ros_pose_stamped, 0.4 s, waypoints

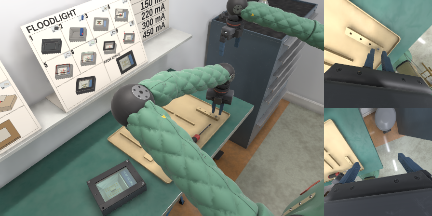R 759 -411 235, 0 0 -100, 0 -100 0, 110. L 624 -189 56, 0 0 -100, -89 -45 0, 21. Camera 150 557 863, 56 -48 -68, -67 -75 -2
right_pose: {position: {x: 0.7588, y: -0.4106, z: 0.2348}, orientation: {x: 1.000, y: 0.000, z: -0.001, w: 0.000}}
right_gripper: {position: 0.1100}
left_pose: {position: {x: 0.6239, y: -0.1887, z: 0.0558}, orientation: {x: -0.851, y: 0.525, z: 0.001, w: 0.001}}
left_gripper: {position: 0.0205}

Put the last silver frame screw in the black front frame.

right_pose: {position: {x: 0.7588, y: -0.4105, z: 0.2348}, orientation: {x: 1.000, y: 0.000, z: -0.001, w: 0.001}}
left_pose: {position: {x: 0.6233, y: -0.1893, z: 0.0305}, orientation: {x: -0.851, y: 0.526, z: 0.001, w: 0.001}}
